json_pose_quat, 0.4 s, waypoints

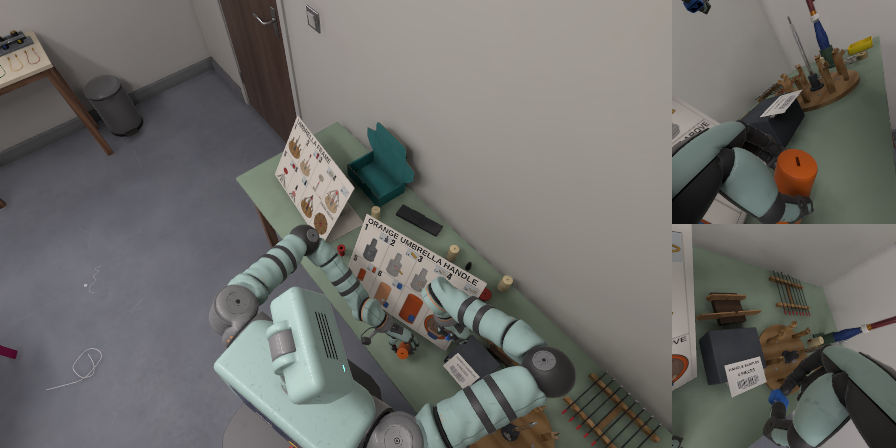R 369 -204 251, -21 16 -97, 13 -97 -19, 4, tips 14 27 90, 15 49 92, 5 37 53. L 325 -112 59, -21 -34 -92, -48 85 -21, 32, tips 12 -13 104, 17 -57 105, 4 -58 105. Base. Camera -50 -204 1382, 40 35 -84, 59 -80 -5
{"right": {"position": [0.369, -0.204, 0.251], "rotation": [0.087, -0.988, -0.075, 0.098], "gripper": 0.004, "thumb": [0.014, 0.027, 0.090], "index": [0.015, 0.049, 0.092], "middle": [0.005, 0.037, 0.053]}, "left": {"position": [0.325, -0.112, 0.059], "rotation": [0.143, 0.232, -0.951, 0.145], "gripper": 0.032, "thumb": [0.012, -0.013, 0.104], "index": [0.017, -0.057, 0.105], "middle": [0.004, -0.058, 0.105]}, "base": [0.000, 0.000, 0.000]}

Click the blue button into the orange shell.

{"right": {"position": [0.367, -0.180, 0.197], "rotation": [0.064, -0.991, -0.074, 0.087], "gripper": 0.000, "thumb": [0.014, 0.031, 0.088], "index": [0.016, 0.044, 0.090]}, "left": {"position": [0.327, -0.119, 0.053], "rotation": [0.002, 0.199, -0.970, 0.140], "gripper": 0.017, "thumb": [0.014, -0.031, 0.101], "index": [0.017, -0.047, 0.102], "middle": [0.004, -0.052, 0.103]}}
